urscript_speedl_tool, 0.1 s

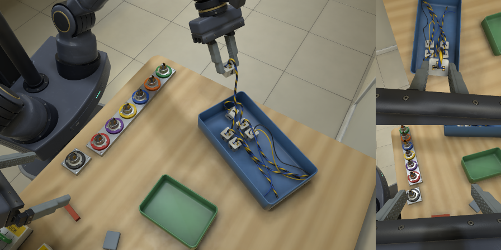R -267 538 212, 52 66 53, 70 2 -71, 110. L 93 528 492, 30 83 -47, -84 -1 -55, 32. Camera 741, 0 85 53, 100 0 0

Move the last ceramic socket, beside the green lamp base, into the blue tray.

speedl(in_tool([0.000, 0.000, 0.000, 0.00, 0.00, 0.00]), a=5) # right
rq_move(0) # right
speedl(in_tool([0.103, 0.006, 0.210, 0.00, 0.00, 0.00]), a=5) # left
rq_move(255) # left
